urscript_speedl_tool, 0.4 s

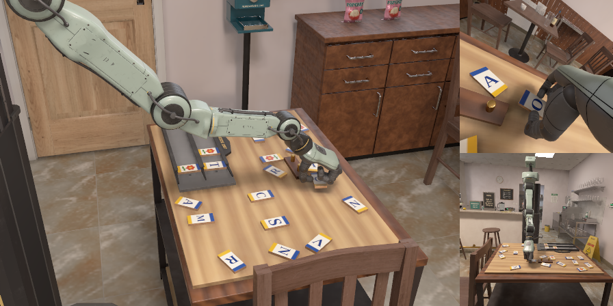R 288 911 1317, 1 100 9, 100 -1 6, 18, tips 23 30 129, 23 81 130, 8 53 78, -14 50 71. Base. Camera 944, 1 52 85, 100 -1 0

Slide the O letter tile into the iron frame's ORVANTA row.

speedl(in_tool([0.003, 0.001, -0.023, 0.00, 0.00, 0.00]), a=5)
rq_move(248)
set_thumb([0.000, 0.000, 0.000])
set_index([0.000, 0.000, 0.000])
set_middle([0.000, 0.001, -0.003])
set_ring([0.000, 0.001, -0.002])
set_base([0.000, 0.000, 0.000])
